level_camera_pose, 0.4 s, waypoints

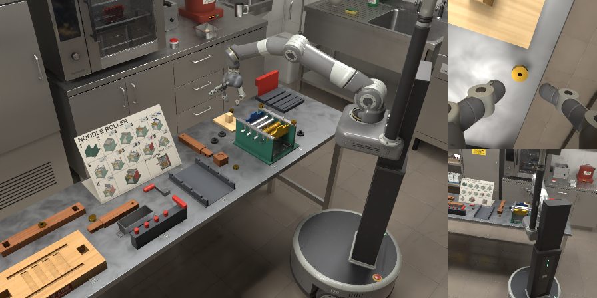R 53 1190 2083, -3 100 2, -85 -3 52, 41, tips 0 -33 176, 30 125 157, 0 31 178, -30 122 159. Base. Camera 2115, 0 59 81, 100 -1 0
R513797771497600502415497552041t500500500i500500500m500500500r500500500 B500500500

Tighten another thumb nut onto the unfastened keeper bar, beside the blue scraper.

R513799771497600502412496548041i500501499m500499500r500502498
